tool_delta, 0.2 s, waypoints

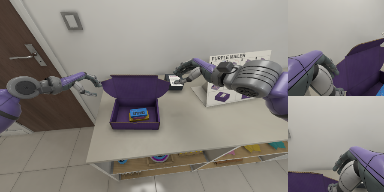R 136 251 353, -67 70 27, 12 -25 96, 34, tips 15 22 125, 21 71 125, 4 71 125, -12 72 122. L -223 329 363, 56 81 15, -23 33 -92, 34, tips 15 -22 124, 21 -71 125, 4 -71 125, -13 -71 122. Base. Head 0 46. Camera 523, 0 72 70, 100 0 0

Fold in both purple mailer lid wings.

R487505501504506508501t500500500i500500500m500500500 L499490492501510485499t500500500i500500500m500500500r500501500 E500500
